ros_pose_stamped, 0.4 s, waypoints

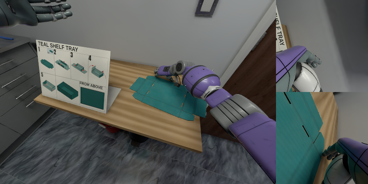R 760 -176 14, 50 -25 -83, 48 88 3, 96, tips 15 -12 123, 21 105 124, 3 106 126, -12 106 122. L 512 182 455, 45 -88 12, -85 -39 35, 96, tips 15 12 123, 21 -106 124, 4 -106 125, -13 -107 122. Base. Head 0 46. Camera 178 0 476, 69 0 -72, 0 -100 0
right_pose: {position: {x: 0.7599, y: -0.1759, z: 0.0142}, orientation: {x: 0.242, y: 0.926, z: -0.059, w: 0.284}}
right_gripper: {position: 0.0960}
right_thumb: {thumb_x: 0.0148, thumb_y: -0.0116, thumb_z: 0.1232}
right_index: {index_x: 0.0208, index_y: 0.1053, index_z: 0.1243}
right_middle: {middle_x: 0.0035, middle_y: 0.1056, middle_z: 0.1255}
right_ring: {ring_x: -0.0124, ring_y: 0.1059, ring_z: 0.1217}
left_pose: {position: {x: 0.5121, y: 0.1824, z: 0.4547}, orientation: {x: 0.620, y: -0.237, z: 0.558, w: 0.499}}
left_gripper: {position: 0.0960}
left_thumb: {thumb_x: 0.0150, thumb_y: 0.0120, thumb_z: 0.1231}
left_index: {index_x: 0.0211, index_y: -0.1056, index_z: 0.1242}
left_middle: {middle_x: 0.0040, middle_y: -0.1062, middle_z: 0.1253}
left_ring: {ring_x: -0.0126, ring_y: -0.1069, ring_z: 0.1215}
base: {forward: 0.0000, left: 0.0000, turn_left: 0.000}
head: {pan: 0.000, tilt: 0.803}

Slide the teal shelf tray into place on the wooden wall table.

right_pose: {position: {x: 0.7238, y: -0.1338, z: 0.0133}, orientation: {x: 0.158, y: 0.951, z: -0.027, w: 0.265}}
right_thumb: {thumb_x: 0.0149, thumb_y: -0.0116, thumb_z: 0.1232}
right_index: {index_x: 0.0210, index_y: 0.1053, index_z: 0.1245}
right_ring: {ring_x: -0.0124, ring_y: 0.1059, ring_z: 0.1218}
left_pose: {position: {x: 0.5120, y: 0.1825, z: 0.4546}, orientation: {x: 0.621, y: -0.236, z: 0.557, w: 0.499}}
base: {forward: -0.0001, left: 0.0000, turn_left: 0.000}
